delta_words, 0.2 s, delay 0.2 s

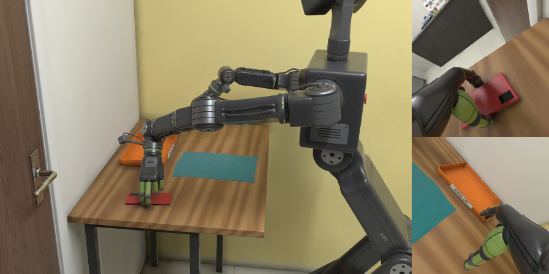R -16 728 1910, 0 100 -1, -99 -1 -14, 96, tips 15 -12 123, 23 106 124, 6 106 125, -10 40 67, -22 39 60. L -186 808 1435, 0 100 -1, 1 1 100, 70, tips 14 -1 124, 24 -84 125, 7 -87 125, -10 -40 67, -21 -39 60. Base. Camera 821, 0 38 92, 100 0 0

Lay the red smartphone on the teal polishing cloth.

R right 0t500500500i500500500m500500500r500500501l500500500 L right 1 down 7 tipaway 0 close 17t501493500i499501500m500505500r499500499l500500500
